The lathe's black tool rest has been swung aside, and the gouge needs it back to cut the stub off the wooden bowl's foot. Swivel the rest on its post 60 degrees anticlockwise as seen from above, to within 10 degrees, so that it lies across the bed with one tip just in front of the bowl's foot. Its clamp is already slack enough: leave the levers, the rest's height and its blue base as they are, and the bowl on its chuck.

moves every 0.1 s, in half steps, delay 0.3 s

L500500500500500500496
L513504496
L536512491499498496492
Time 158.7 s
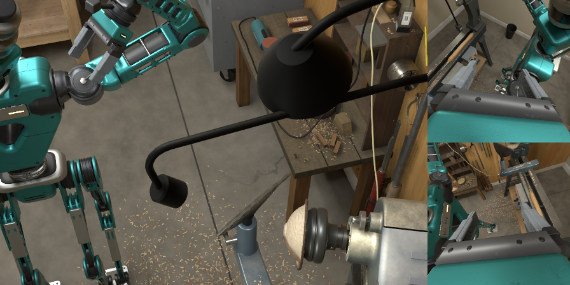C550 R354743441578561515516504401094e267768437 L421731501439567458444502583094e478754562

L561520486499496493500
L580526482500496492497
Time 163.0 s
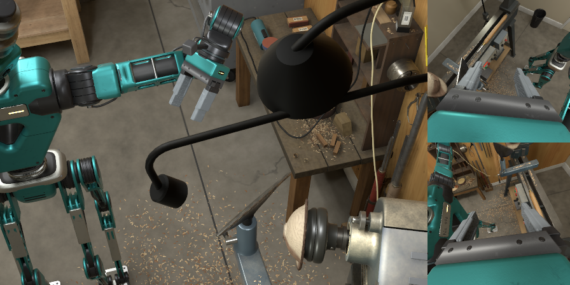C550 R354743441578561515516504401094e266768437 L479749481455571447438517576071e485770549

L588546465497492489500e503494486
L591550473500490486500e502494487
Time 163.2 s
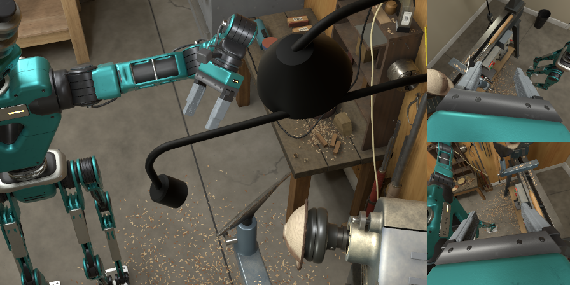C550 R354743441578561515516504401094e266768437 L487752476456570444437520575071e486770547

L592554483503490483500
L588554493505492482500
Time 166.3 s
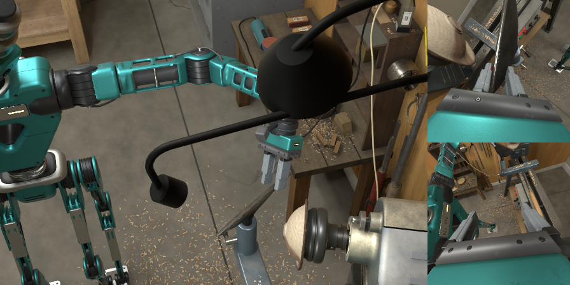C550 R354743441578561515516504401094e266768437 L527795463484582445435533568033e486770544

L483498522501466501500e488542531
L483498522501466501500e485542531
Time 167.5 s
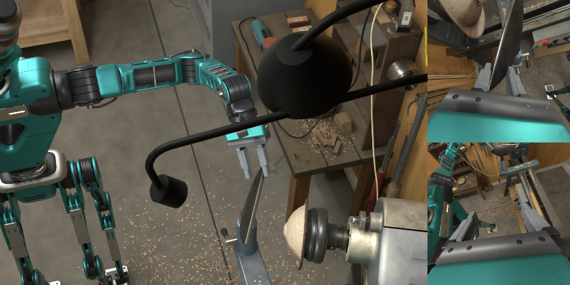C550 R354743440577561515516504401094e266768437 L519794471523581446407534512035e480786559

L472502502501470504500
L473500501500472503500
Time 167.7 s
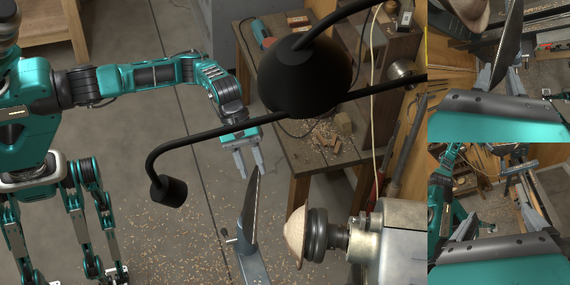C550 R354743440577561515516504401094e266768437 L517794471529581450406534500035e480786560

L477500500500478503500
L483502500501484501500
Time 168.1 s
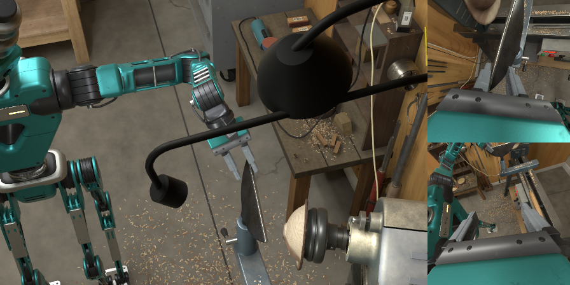C550 R354743441577561515516504401094e266768437 L513794472541581458409534478035e481785559

hold
hold
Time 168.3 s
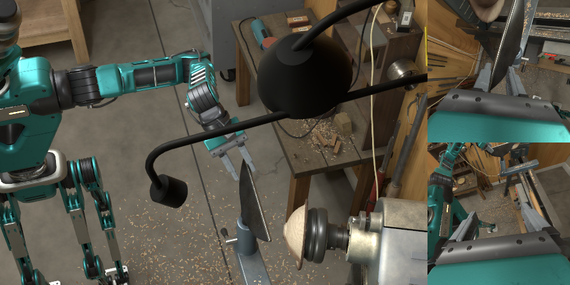C550 R354743441577561515516504401094e266768437 L511794472544581462411534469035e481784558

L493502498500500503516
hold
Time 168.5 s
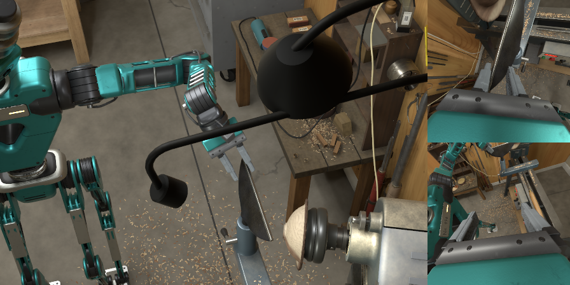C550 R354743441577561515516504401094e266768437 L511794472545581462412534468034e481785557

hold
L497500500501500501500
hold
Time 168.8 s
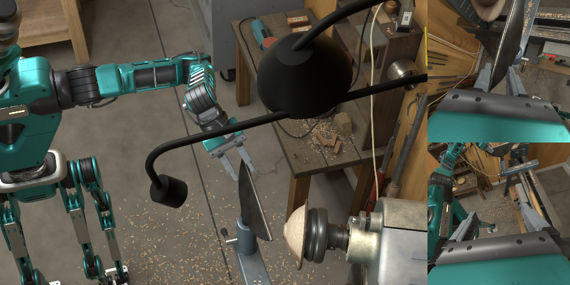C550 R354743441578561515516504401094e266768437 L511794472545581462412534468035e481785557

hold
L500496500500500500540
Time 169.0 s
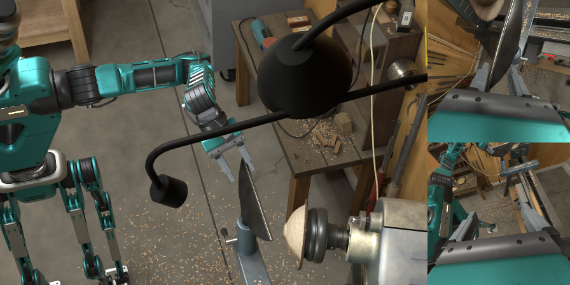C550 R354743441578561515516504401094e266768437 L510794472544581462411533468049e481785557

L500484500500500500540
L500468500500500500534
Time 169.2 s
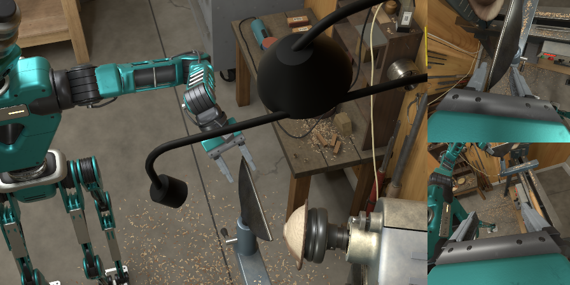C550 R354743441578561515516504401094e266768437 L510794472544582463411533468051e481785557

L500450500499500499500
L500434500496500496500
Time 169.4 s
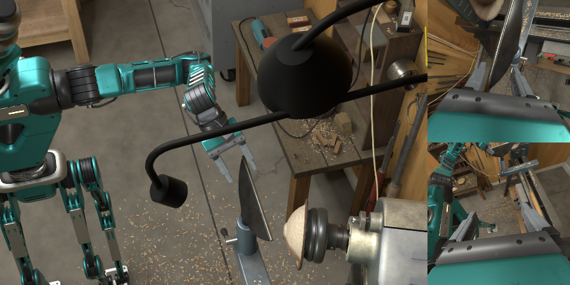C550 R354743441578561515516504401094e266768437 L510794472544582463411533468059e481785557

L501428499494500494500
L501430499496500493500
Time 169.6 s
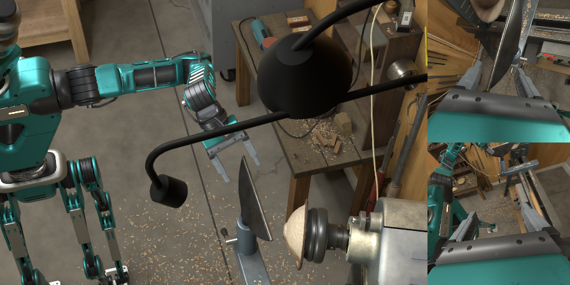C550 R354743441578561515516504401094e266768437 L510792472544582463411533468073e482783556

L501444499496500493500
L501460499496500496500
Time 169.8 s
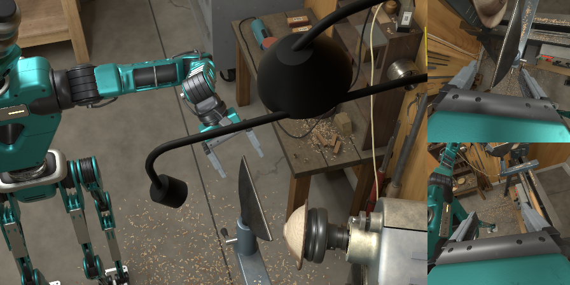C550 R354743441578561515516504401094e266768437 L510783472545580461412534468093e483781554

L501478499497500497500
hold
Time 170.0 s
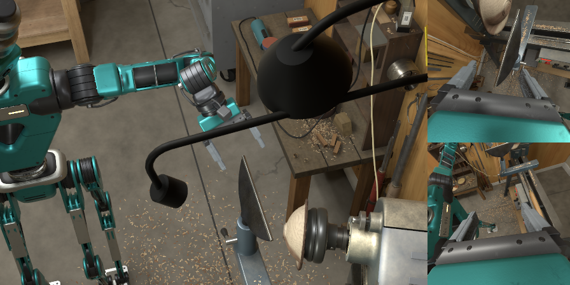C550 R354743441578561515516504401094e266768437 L510777472546579460412535467093e484779551

hold
hold
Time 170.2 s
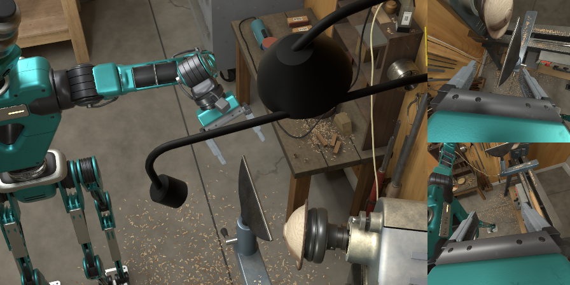C550 R354743441578561515516504401094e266768437 L510771472548577459413537467093e485777550

hold
hold
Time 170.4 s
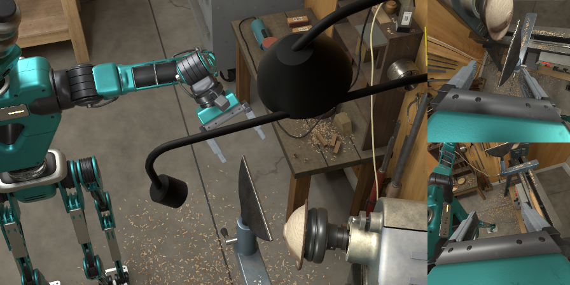C550 R354743441578561515516504401094e266768437 L510770472549577458413537467093e485777550

hold
hold
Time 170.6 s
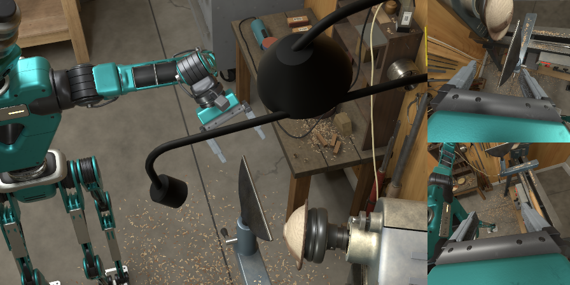C550 R354743441578561515516504401094e266768437 L510770472549577458413537467093e485777550

hold
hold
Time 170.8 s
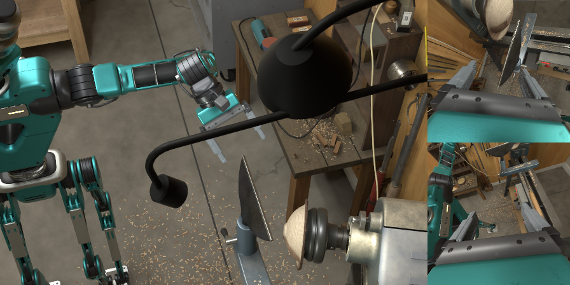C550 R354743441578561515516504401094e266768437 L510770472549577458413537467093e485777550

hold
hold
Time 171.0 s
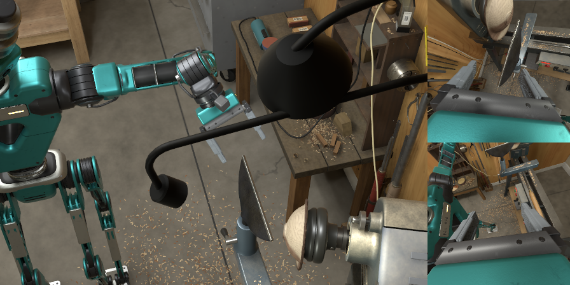C550 R354743441578561515516504401094e266768437 L510770472549577458413537467093e485777550

done
